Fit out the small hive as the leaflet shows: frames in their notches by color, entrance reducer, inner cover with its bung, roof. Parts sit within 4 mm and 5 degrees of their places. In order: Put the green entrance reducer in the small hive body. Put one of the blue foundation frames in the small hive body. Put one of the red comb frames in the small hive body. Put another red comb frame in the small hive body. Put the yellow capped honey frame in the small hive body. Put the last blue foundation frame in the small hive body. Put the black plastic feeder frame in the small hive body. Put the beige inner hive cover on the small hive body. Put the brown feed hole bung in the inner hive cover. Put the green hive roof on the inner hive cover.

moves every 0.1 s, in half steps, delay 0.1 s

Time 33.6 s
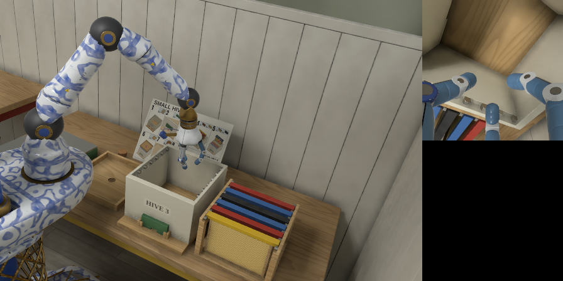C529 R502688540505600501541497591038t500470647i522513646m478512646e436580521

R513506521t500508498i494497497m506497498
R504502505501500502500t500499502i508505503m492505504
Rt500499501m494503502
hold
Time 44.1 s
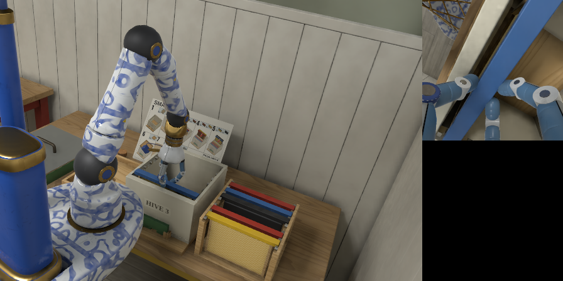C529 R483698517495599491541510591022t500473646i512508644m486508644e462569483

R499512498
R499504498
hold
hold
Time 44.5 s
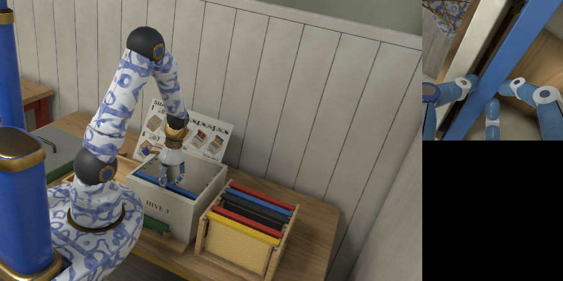C529 R483700517495599491541511591022t500474646i512508644m486508644e463570484

Rt500507497i500496499m499497499
Rt500501500i499500500m500500501
Rt500499500i501500500m499500500
Rt500498500i502500500m498500500
Rt500497500i503500500m497500500
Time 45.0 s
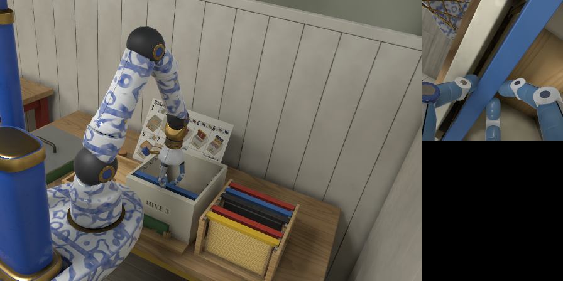C529 R483700517495599491541511591023t500474646i512509645m486509644e463570484

hold
Ri502500500m498500500
Rt500496501i502500500
hold
R499500498t500495501
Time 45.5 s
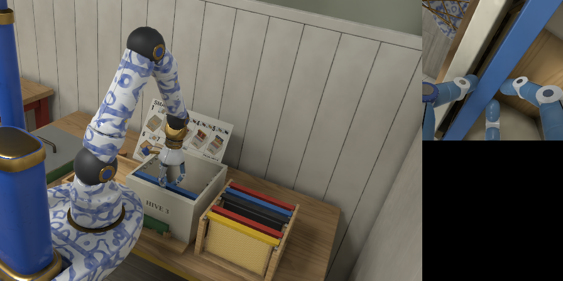C529 R483700518495599491541511591027t500473645i515510645m483510644e463570484

R499496498i500499500
R499494498t500495501i499500500
R499488498
R499478498t500495501
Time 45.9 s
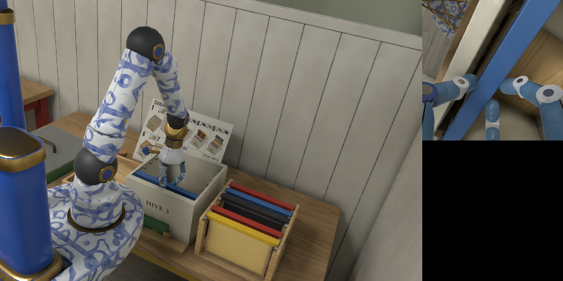C529 R483699518495599491541510591028t500472646i515510645m483510644e463570484

R499472498t500493501i502501500m498501500
R500472500t500496501i504502501m496502501
R500478500t500501500i509504501m494504502
Rt500504500i509504502m494504502
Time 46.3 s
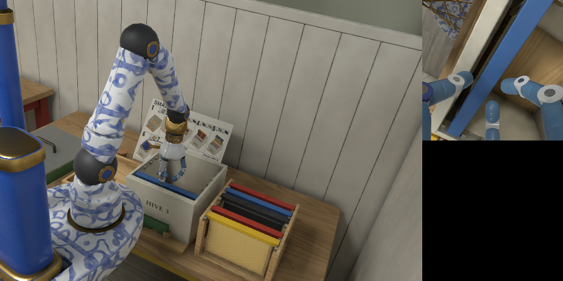C529 R483693517496600491541510591035t500465647i517511645m481511644e460568480

Rt500505500m495503502
Rt500503500i504502501
Rm498501501
hold
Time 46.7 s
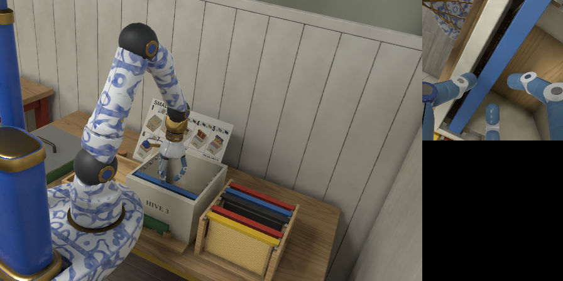C529 R483693517495599491541510591042t500470647i525515647m475514647e459567480

Ri501500500
hold
hold
hold
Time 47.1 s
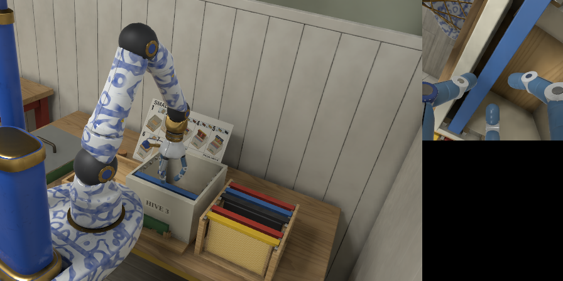C529 R483693517495599491541510591043t500470647i526515647m475515647e459567480

hold
hold
hold
hold
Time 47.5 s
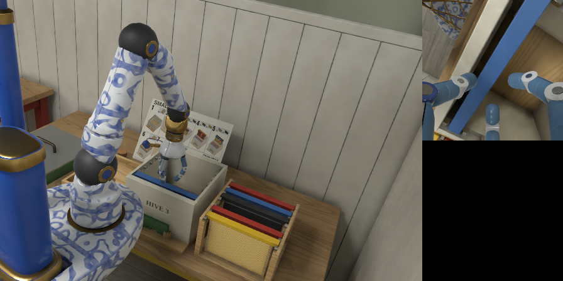C529 R483693517495599491541510591043t500470647i526515647m475515647e459567480

hold
hold
hold
hold
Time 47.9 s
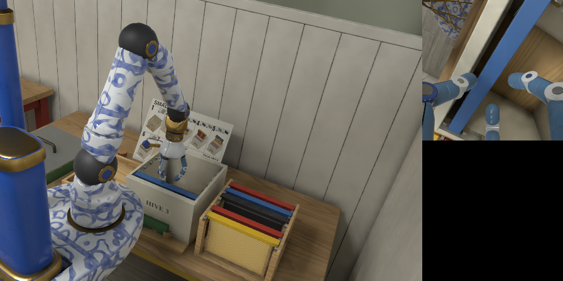C529 R483693517495599491541510591043t500470647i526515647m475515647e459567480

hold
hold
hold
hold
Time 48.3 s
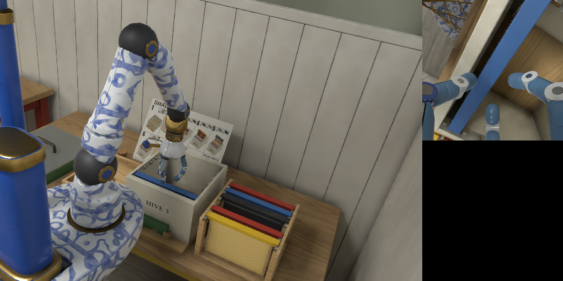C529 R483693517495599491541510591043t500470647i526515647m475515647e459567480

hold
R502482499t500501500i499499500m501499500
R506466498502500499500t500505499i494497498m506497498
R518464491504500494500t500502500i498499500m502499500
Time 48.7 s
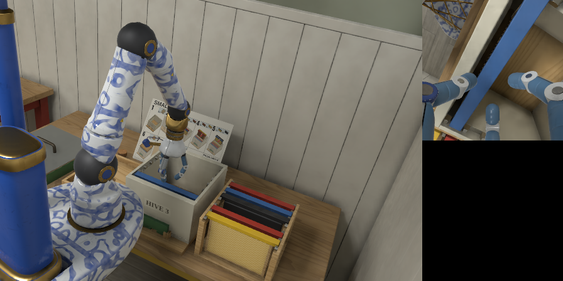C529 R483689517496600492540509591040t500472647i524514646m476514647e457566477

R536470483508500488500t500503499i496498499m504497499
R562482473514498481500t500507498i492495497m509495497
R584492462521500477500t500500501i500500501m499501500
R590498457522500474500t500498501
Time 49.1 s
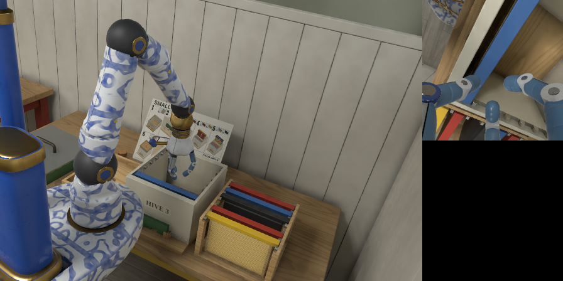C529 R496685512508600503540494591027t500477645i518511645m483510645e453564470

R594498455519500473500i505503502m494503502
R593498458514500477500
R589502460508500484500
R590504461500500494500
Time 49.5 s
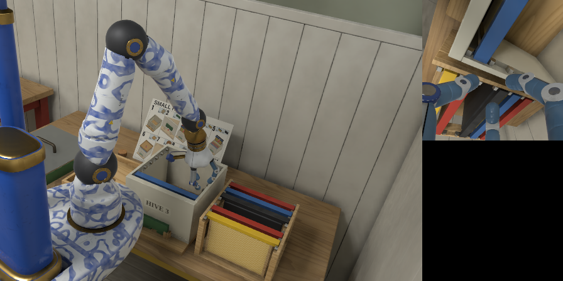C529 R516685504523596514538478590037t500473647i523513647m477513646e456564467

R590506461493502503500
R595510462490502513500
R596512461488500518500
R596512461487500522500
